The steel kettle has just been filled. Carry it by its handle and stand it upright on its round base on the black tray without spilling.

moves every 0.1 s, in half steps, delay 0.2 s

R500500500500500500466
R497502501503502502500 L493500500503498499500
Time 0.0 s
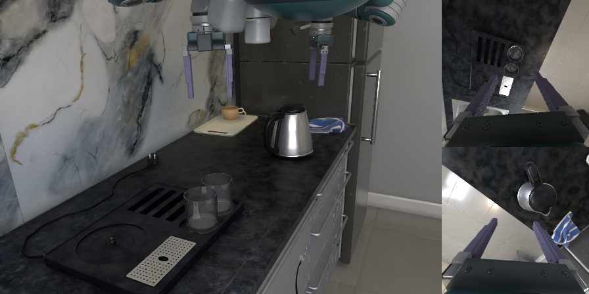C521 R576564544495600503493497600080e605508494 L494553462500600500599500487080e464490415

R494506501508504503500 L481500499507494497500
R487514501514510507500 L460502499513488494500
R480522501523516513500 L436502498523480491500
R470532502531522518500 L413502493532472488500
R466538504535526523500 L396504486537466488500
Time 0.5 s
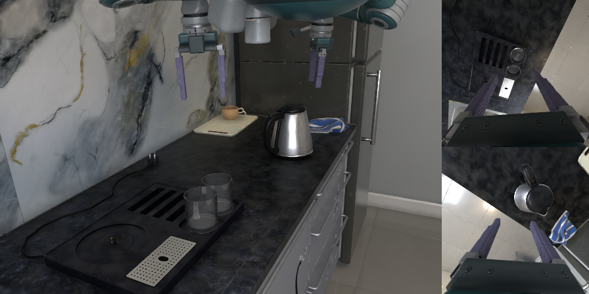C521 R574565544492599510499490599062e605510490 L488553462503600507600498493080e461490410

R463538502533528529500 L392504478540464491500
R461538500533528534500 L390502470541462493500
R460538499528526538500 L392500457538460497500
R458540498524526540500 L394502446537458498500
R456542497519524544500 L403502433533458501500
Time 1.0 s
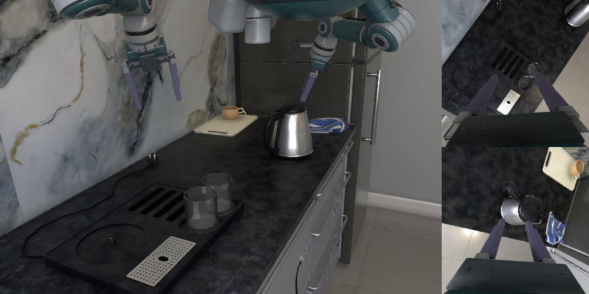C521 R564575544474587541528466590046e599520469 L461553456503591542597487522080e456493379

R453544495514524548500 L408502422531458501500
R453546495508522549500 L417500411527456503500
R453548495501520549500 L425502399521456504500
R458546494494520544500 L438502398516460506500
R464542493489516538500 L452504406511466505500
